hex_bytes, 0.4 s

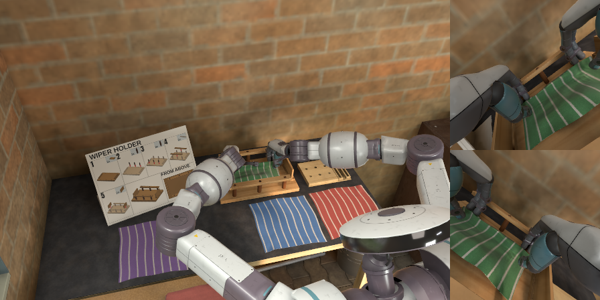R 208 1203 1381, -9 97 23, -34 -25 91, 21, tips 21 38 153, 30 80 154, 5 79 154. L 21 1203 1344, -3 97 24, 8 24 -97, 16, tips 22 -38 153, 30 -76 155, 6 -73 153. Base. Camera 1261, -1 63 77, 100 1 0

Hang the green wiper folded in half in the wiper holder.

8018167DC800800800CAD8068128018008008008008008008048087DC800800800C3E7FF7F17F97FF8157F78047B57FF800800800
